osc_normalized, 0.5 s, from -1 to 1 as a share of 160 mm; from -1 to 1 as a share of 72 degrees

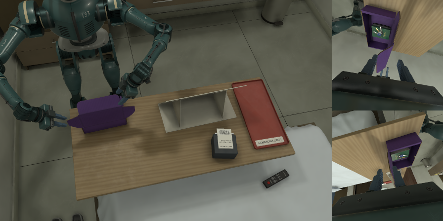R 572 -135 996, -4 63 -78, -100 0 4, 28. L 546 149 1082, -1 -54 -84, 100 0 -1, 55. Base. Camera 1333 138 2283, -48 15 -86, 24 97 4

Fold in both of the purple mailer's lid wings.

[0.007, -0.168, 0.082, -0.097, -0.003, 0.002, 0.49, 0.181, 0.173, -0.240, 0.004, 0.011, 0.000, -0.01, 0.000, 0.000, 0.000]
